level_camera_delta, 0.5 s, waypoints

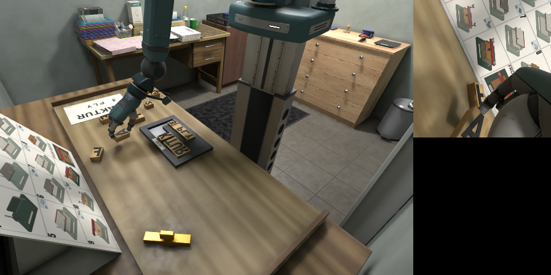R -266 467 609, -28 95 11, -59 -8 -81, 30, tips 15 15 124, 15 75 125, 7 44 65. Camera 534, 3 62 79, 100 -4 0

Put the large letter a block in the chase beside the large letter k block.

R609490543477519492485t500506499i501493499m500500500
